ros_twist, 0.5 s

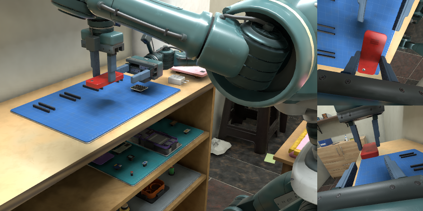R 501 27 94, 1 100 -1, 100 -1 1, 67. L 503 108 121, 0 0 -100, -100 1 0, 46. Base. Camera -154 793 458, 52 -75 -41, -82 -57 1

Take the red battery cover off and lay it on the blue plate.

right_twist: {linear: {x: 0.002, y: 0.010, z: 0.000}, angular: {x: 0.03, y: 0.00, z: 0.00}}
right_gripper: {position: 0.067}
left_twist: {linear: {x: 0.000, y: 0.000, z: 0.001}, angular: {x: 0.00, y: 0.00, z: 0.00}}
left_gripper: {position: 0.036}
cmd_vel: {linear: {x: 0.000, y: 0.000}, angular: {z: 0.000}}
